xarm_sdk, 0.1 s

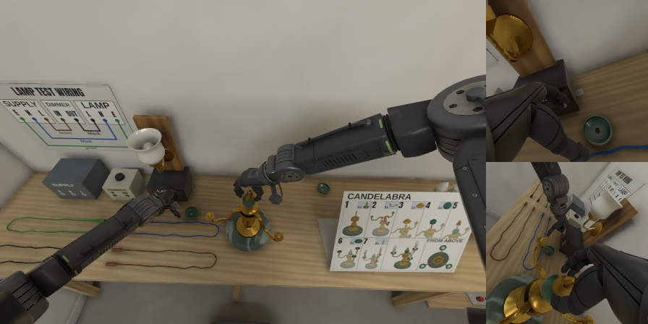R 470 6 1043, -1 -2 -100, 35 94 -2, 36, tips 13 15 104, 20 64 105, 5 64 105, -8 34 56, -18 33 50. L 514 268 881, 8 -30 -95, -96 -27 1, 70, tips 12 2 105, 20 -80 105, 5 -80 106, -8 -34 55, -18 -32 50. Base. Head 3 49. Camera 132 7 1583, 66 3 -75, 5 -100 0
right.set_servo_cartesian([469.7, 5.5, 1042.9, -178.8, -0.4, 159.8])
right.set_gripper_position(384)
right.move_thumb(12.9, 14.7, 104.0)
right.move_index(20.2, 63.8, 104.9)
right.move_middle(5.1, 63.7, 105.0)
right.move_ring(-8.5, 33.6, 55.6)
right.move_little(-18.3, 33.1, 49.7)
left.set_servo_cartesian([513.6, 268.5, 880.7, 179.6, -18.1, -74.0])
left.set_gripper_position(733)
left.move_thumb(12.3, 1.9, 104.7)
left.move_index(20.2, -80.1, 105.4)
left.move_middle(5.1, -80.3, 105.7)
left.move_ring(-8.4, -33.9, 55.2)
left.move_little(-18.2, -32.4, 50.1)
base.move(0.0, 0.0, 0.0)
head.move(2.9, 48.7)

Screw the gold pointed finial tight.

right.set_servo_cartesian([468.5, 4.0, 1043.3, -178.7, -0.5, 170.3])
right.move_thumb(13.2, 14.4, 104.0)
right.move_index(20.3, 64.3, 105.1)
right.move_middle(5.1, 63.7, 104.6)
right.move_ring(-8.5, 33.6, 55.0)
right.move_little(-18.2, 33.1, 49.9)
left.set_servo_cartesian([513.8, 267.5, 880.9, 179.5, -18.0, -74.0])
left.set_gripper_position(731)
left.move_thumb(12.4, 1.9, 104.7)
left.move_index(20.2, -80.2, 105.4)
left.move_middle(5.1, -80.4, 105.7)
left.move_ring(-8.4, -33.9, 54.5)
left.move_little(-17.9, -32.5, 49.4)
head.move(2.8, 48.7)
